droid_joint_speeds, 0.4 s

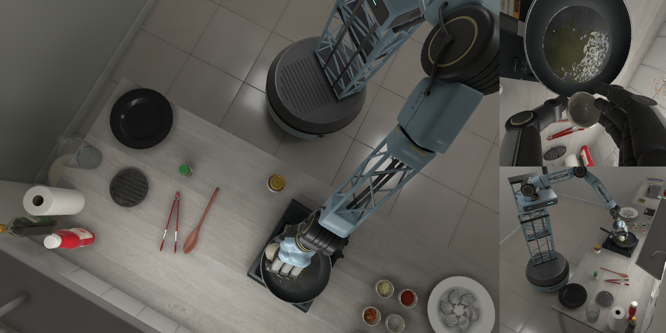R joints -68 70 -27 73 30 22 -15, 654 690 218, 37 17 -91, 56 75 36, 45, tips 0 -37 176, 30 28 177, 0 31 178, -30 35 178. Torso joints 829. Camera 699 523 1260, -6 -12 -99, -91 40 1

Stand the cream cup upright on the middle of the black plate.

[0.54, -0.25, 0.48, 0.36, 0.36, -0.28, -0.27, 0.80, 0.000, 0.000, 0.000, 0.000, 0.000, 0.000, 0.000, 0.000, 0.000, 0.000, 0.000, 0.000, 0.002]
